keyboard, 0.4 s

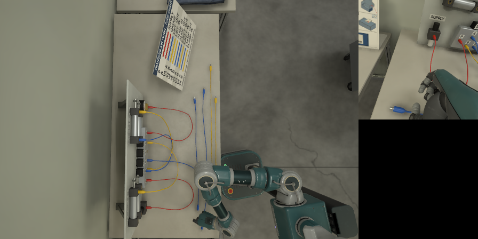R 122 1250 -486, -7 91 -41, -94 8 33, 12, tips 18 28 106, 17 66 108, 7 44 74, -10 40 66, -21 39 60. Camera 1320, 0 100 7, 100 0 0

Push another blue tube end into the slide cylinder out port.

> d16 f34 s33 i1 q10 j4
